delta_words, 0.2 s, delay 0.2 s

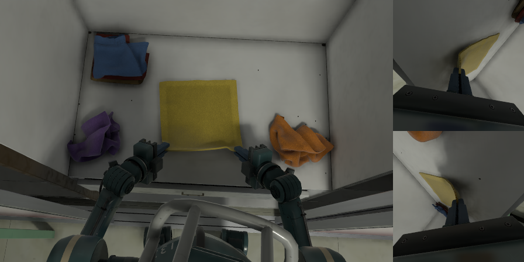R 136 1080 241, -46 66 59, -3 66 -75, 3. L -80 1075 250, 48 67 57, 4 -66 75, 3. Base. Camera 1916, 1 96 27, 100 -1 0

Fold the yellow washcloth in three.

R up 2 away 7 tipnear 2 ccw 1 close 2 L up 2 away 3 tipnear 2 close 3 B500500500
